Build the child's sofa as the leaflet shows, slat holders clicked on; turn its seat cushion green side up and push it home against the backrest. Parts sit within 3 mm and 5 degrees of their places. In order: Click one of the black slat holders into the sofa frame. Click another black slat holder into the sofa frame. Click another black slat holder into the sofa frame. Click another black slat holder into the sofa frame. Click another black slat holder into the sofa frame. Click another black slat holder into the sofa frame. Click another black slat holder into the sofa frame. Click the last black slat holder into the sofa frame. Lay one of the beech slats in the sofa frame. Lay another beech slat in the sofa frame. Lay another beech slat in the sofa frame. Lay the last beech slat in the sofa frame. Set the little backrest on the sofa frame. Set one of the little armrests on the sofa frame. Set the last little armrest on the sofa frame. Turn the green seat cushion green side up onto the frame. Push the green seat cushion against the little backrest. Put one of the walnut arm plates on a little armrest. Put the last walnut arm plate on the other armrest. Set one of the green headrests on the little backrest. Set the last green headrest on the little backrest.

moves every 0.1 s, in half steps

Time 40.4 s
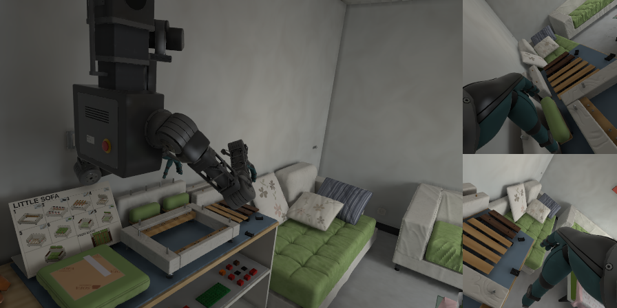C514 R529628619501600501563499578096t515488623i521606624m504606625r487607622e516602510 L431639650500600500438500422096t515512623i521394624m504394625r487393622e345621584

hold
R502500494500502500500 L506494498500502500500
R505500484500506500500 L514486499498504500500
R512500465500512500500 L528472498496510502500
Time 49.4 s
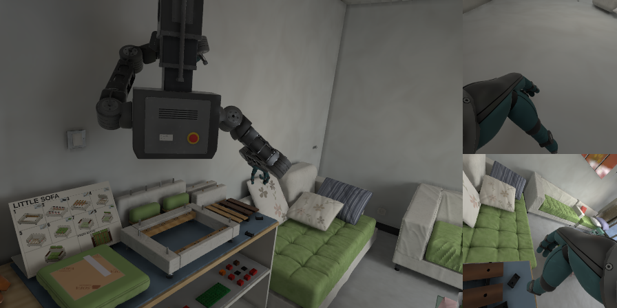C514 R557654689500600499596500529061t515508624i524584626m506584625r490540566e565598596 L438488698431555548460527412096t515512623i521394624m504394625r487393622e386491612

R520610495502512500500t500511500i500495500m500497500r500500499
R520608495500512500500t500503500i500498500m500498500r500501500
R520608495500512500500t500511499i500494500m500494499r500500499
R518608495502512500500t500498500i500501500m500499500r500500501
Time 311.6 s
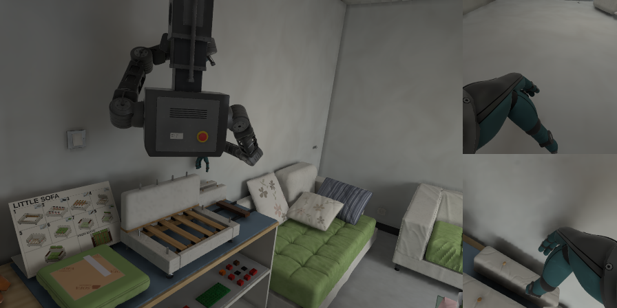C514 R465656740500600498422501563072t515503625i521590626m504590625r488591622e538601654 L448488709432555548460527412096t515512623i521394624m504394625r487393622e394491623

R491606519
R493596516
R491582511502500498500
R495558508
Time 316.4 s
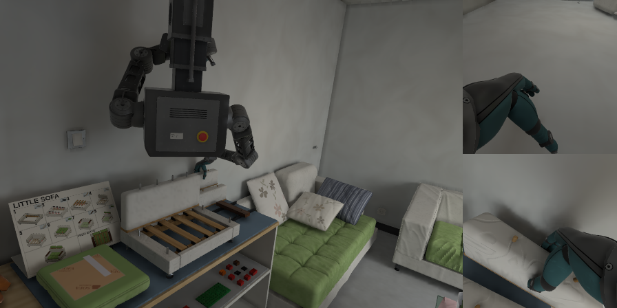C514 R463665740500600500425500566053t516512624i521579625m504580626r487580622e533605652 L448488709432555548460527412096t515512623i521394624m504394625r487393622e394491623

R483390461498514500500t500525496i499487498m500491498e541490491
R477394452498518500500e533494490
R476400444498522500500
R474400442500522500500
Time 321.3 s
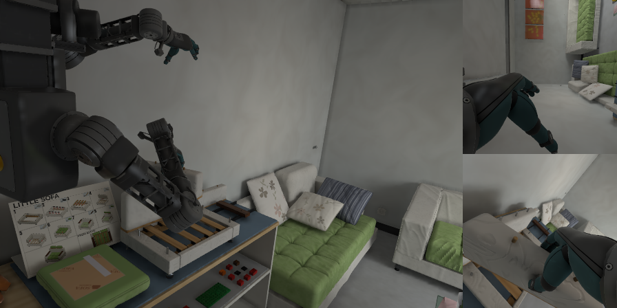C514 R445601552500600500540500592053t514512624i521579626m504580626r487580622e472603463 L451488557485555582410527465096t515512623i521394624m504394625r487393622e352491533

hold
Ri499489498r501497499
hold
hold
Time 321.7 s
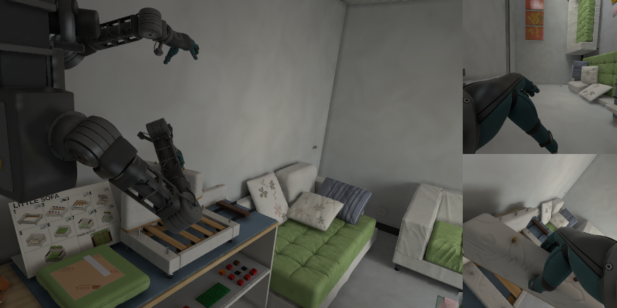C514 R445601552500600500541500591053t514512624i521579625m504580626r487580622e472603462 L451488556485555582410527466096t515512623i521394624m504394625r487393622e352491532

R500500500
R498512500500502500500t500525496i500488499
R494532498500506500500
R486564497500510500500
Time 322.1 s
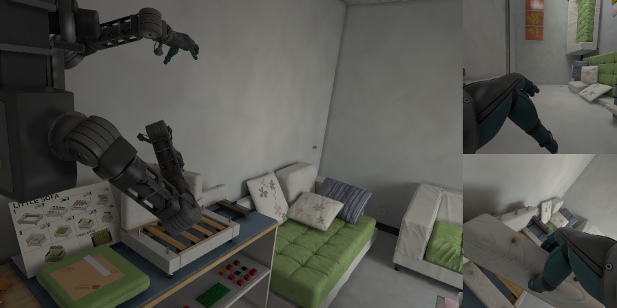C514 R445604552500600500542500591053t514512624i521579626m504580626r487580621e471604461 L451488556485555582410527466096t515512623i521394624m504394625r487393622e352491532

R482590495500514500500
R478606495500516500500
R476610494500516500500t501524496
R476614494500518500500
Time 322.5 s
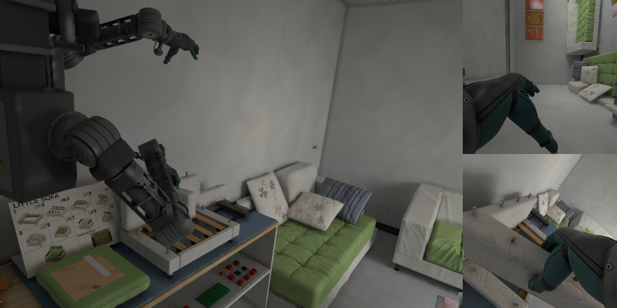C514 R441624551500600500551500586053t514512624i521579626m504580626r488580621e466610453 L451488556485555582410527466096t515512623i521394624m504394625r487393622e352491532

R476612494500518500500e470528472
R478606495500516500500e471522478
R484596497500512498500e475520482
R488572497500508498500e479514487
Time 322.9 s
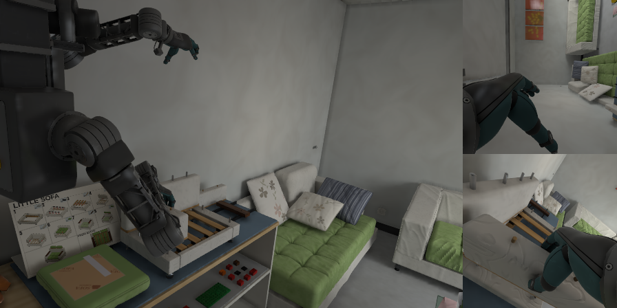C514 R437644550500600500560500580053t514512624i521579626m504580626r488580621e460615448 L451488556485555582410527466096t515512623i521394624m504394625r487393622e352491532

R494546500500506500500e486510493
R498518502
hold
R500496500
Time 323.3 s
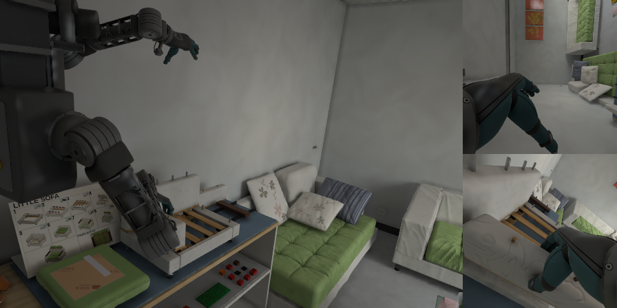C514 R436653550500600500563500578053t515512624i521579626m504580626r488580621e458617448 L451488556485555582410527466096t515512623i521394624m504394625r487393622e352491532

hold
hold
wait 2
R502496502
hold
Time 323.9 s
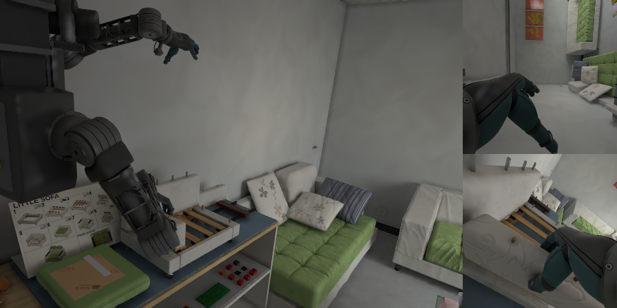C514 R436653550500600500562500578053t515512624i521579626m504580626r488580621e458617447 L451488556485555582410527466096t515512623i521394624m504394625r487393622e352491532

hold
hold
R492500503502500500500t502523496m501491497r500498500
R482502505504500502500
R474504506506500504500
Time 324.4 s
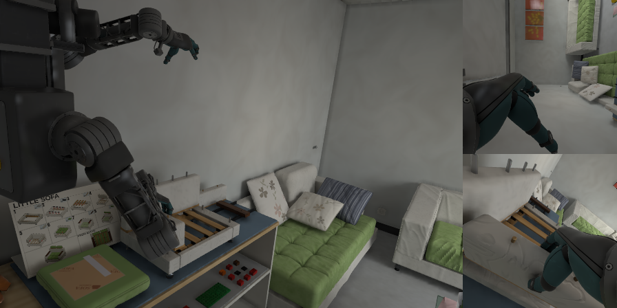C514 R434653550499600501562500578053t515512624i521579626m505579625r488580621e457617448 L451488556485555582410527466096t515512623i521394624m504394625r487393622e352491532

R476504506t501525496i499488498
R484502505t501526496i499487498r500497500
hold
Rt501527495
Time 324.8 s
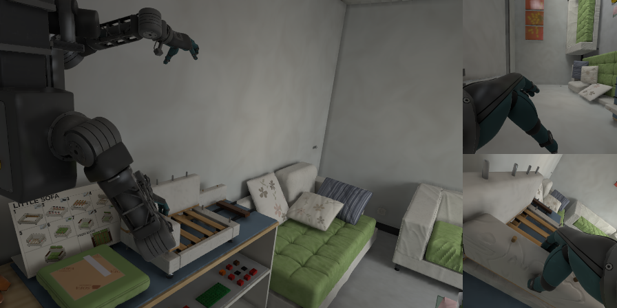C514 R431654551498600503562499578053t516512625i520579626m505579625r487580622e455618448 L451488556485555582410527466096t515512623i521394624m504394625r487393622e352491532

hold
hold
R502498502500498502500
R502500502500496502500
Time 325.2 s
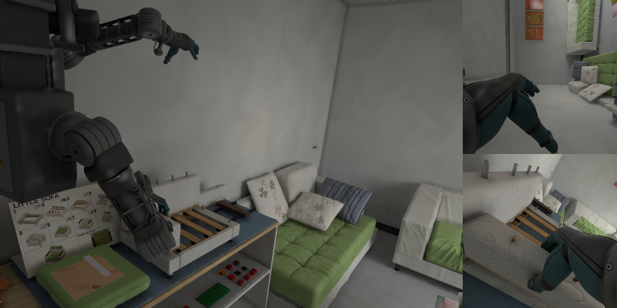C514 R431654551498600503562499578053t516512624i520579626m505580625r487580622e456618448 L451488556485555582410527466096t515512623i521394624m504394625r487393622e352491532

R502506502
R500514500
R500524500
R500530500t500526496
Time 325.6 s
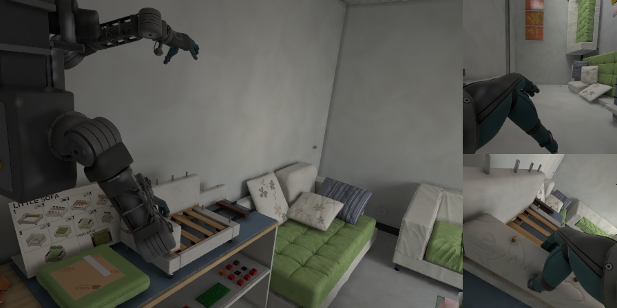C514 R431657551497600503561500579053t516512624i520579626m505580625r487580622e456618447 L451488556485555582410527466096t515512623i521394624m504394625r487393622e352491532

R500532500
R500532500
R502524500
R500516500
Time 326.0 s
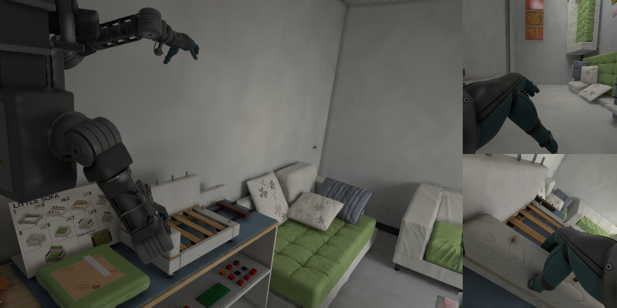C514 R431664551497600502561500579053t516512625i520579626m505579625r487580622e454619446 L451488556485555582410527466096t515512623i521394624m504394625r487393622e352491532

R500506502
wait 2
Rt500514498i500493499m500496499r500499500
Rt501500500i500500501m500500501r500501500
R500500500t500498500i500502500m500502500r500502500
R500500500t500496500i500504500m500504500r500505500
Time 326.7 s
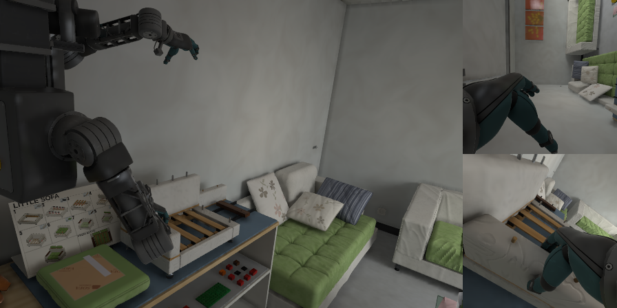C514 R431665551497600503561500579057t515509625i520581626m505581626r487581622e454619446 L451488556485555582410527466096t515512623i521394624m504394625r487393622e352491532

Rt500491499i500511499m500511499r500511500
Rt500492500
Rt500496500m500506500r500506500
Ri501502500
Rt500502500i501500500m499500500
hold
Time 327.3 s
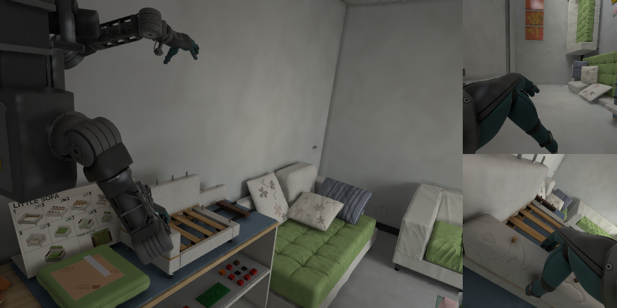C514 R431665551497600503561500579073t515503624i521591625m504590625r487591622e454619446 L451488556485555582410527466096t515512623i521394624m504394625r487393622e352491532

R500498500
R500488500
R500472500e510494507
R502450500e515490509
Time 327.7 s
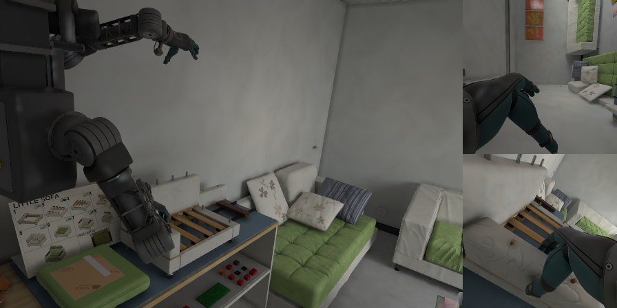C514 R431662551497600503561500579072t515503624i521590625m504590625r487591622e455619447 L451488556485555582410527466096t515512623i521394624m504394625r487393622e352491532

R504432500500498500500
R514420499500492500500
R524422496498484498500
R541430491498474498500
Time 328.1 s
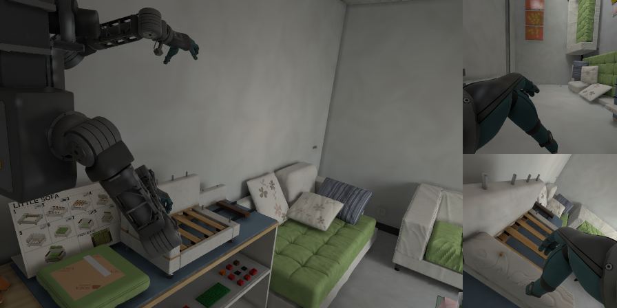C514 R434646551498600502555499583072t515503624i521590625m504590625r487591622e460616448 L451488556485555582410527466096t515512623i521394624m504394625r487393622e352491532

R551438487500466498500
R561444486500462500500
R563448486500460500500
R559452488500462500500
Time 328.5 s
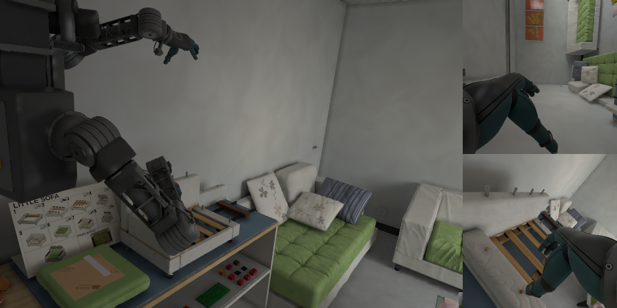C514 R446635548498600502531499595072t515503624i521590625m504590625r487591622e472608442 L451488556485555582410527466096t515512623i521394624m504394625r487393622e352491532

R553458488500466498500
R539468491500474498500
R526478496500482500500
R512490497
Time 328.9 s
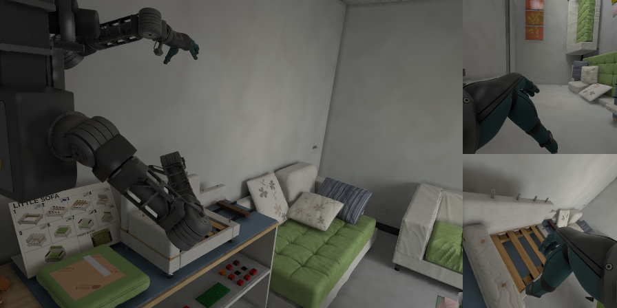C514 R453629546499600501516499599072t515503624i521590625m504590625r487591622e480601438 L451488556485555582410527466096t515512623i521394624m504394625r487393622e352491532

hold
R500500500
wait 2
B502500501
B506499503
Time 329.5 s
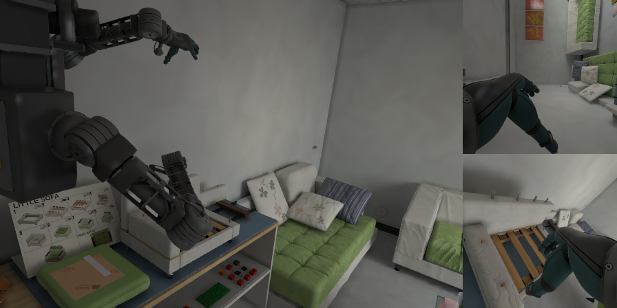C514 R453629546499600501515499599072t515503624i521590625m504590625r487591622e481600438 L451488556485555582410527465096t515512623i521394624m504394625r487393622e352491533

B511498507
B517496512
B524495516
B530493519
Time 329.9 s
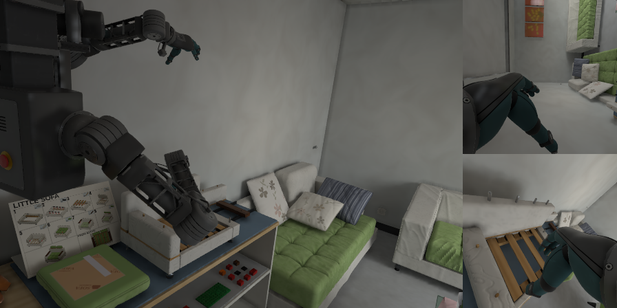C514 R454629552499600501512499599072t515503624i521590625m504590625r487591622e485600446 L451488562483555582411527463096t515512623i521394624m504394625r487393622e354491537

B536491523
B541489526
B546488530
B551486533
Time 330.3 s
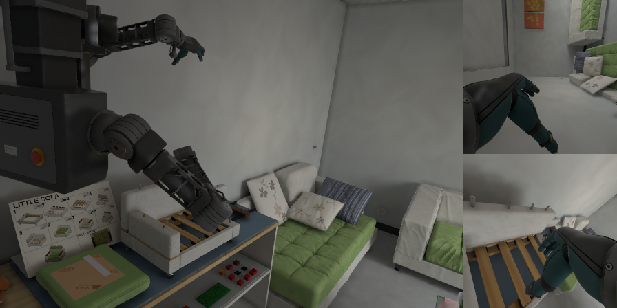C514 R458629573499600501505499600072t515503624i521590625m504590625r487591622e496600468 L454488583477555580414527457096t515512623i521394624m504394625r487393622e359491549

B555483536
B559479538
B563476540
B566474542
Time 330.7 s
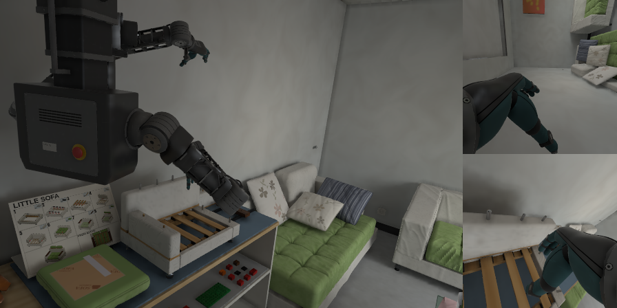C514 R462629600499600501494499600072t515503624i521590625m504590625r487591622e511600500 L458488610469555577419527448096t515512623i521394624m504394625r487393622e366491566

B568471544
B568467546
B569464546
B569462547
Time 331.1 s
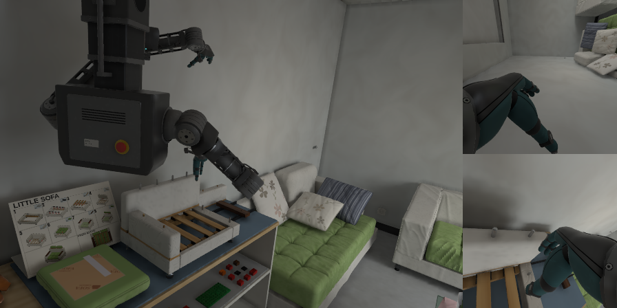C514 R467629632499600501482499598072t515503624i521590625m504590625r487591622e528600539 L461488641459555573426527438096t515512623i521394624m504394625r487393622e376491586

B568460547
B566457547
B564456547
B562454546
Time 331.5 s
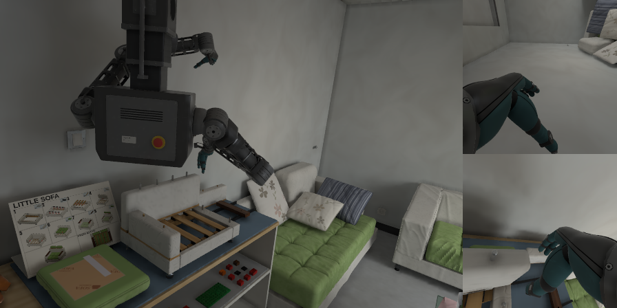C514 R470629660498600500471499596072t515503624i521590625m504590625r487591622e543600579 L464488668451555568434527430096t515512623i521394624m504394625r487393622e386491606

B559454545
B555454543
B551454541
B546455539
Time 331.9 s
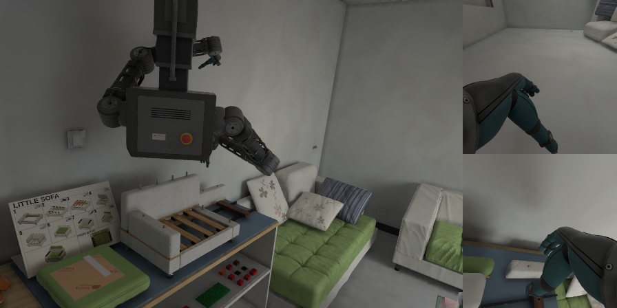C514 R473629691498600500458499591072t515503624i521590625m504590625r487591622e556600616 L465488698442555560444527422096t515512623i521394624m504394625r487393622e397491623

B542457537
B537460534
B533463531
B529466527
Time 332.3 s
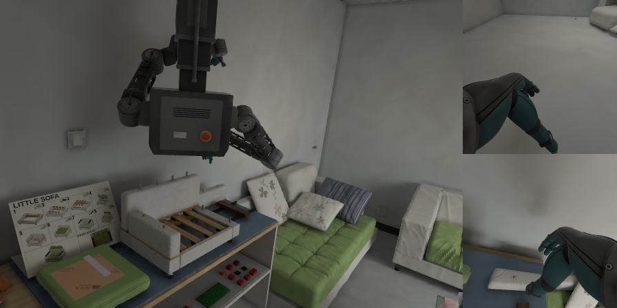C514 R475629711498600500449499586072t515503624i521590625m504590625r487591622e564600644 L467488716436555554452527416096t515512623i521394624m504394625r487393622e405491636

B525470524
B520474521
B516479517
B512484513
